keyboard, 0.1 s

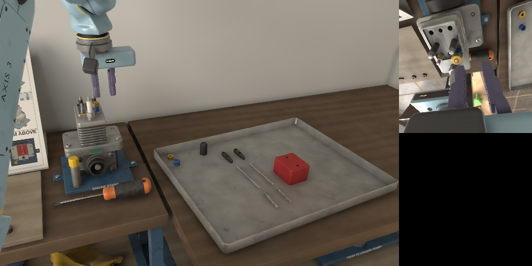R -203 301 728, 0 100 1, 93 -1 37, 21. Base. Camera 507, 1 48 88, 100 -3 0

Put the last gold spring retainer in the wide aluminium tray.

> a4 f1 s1
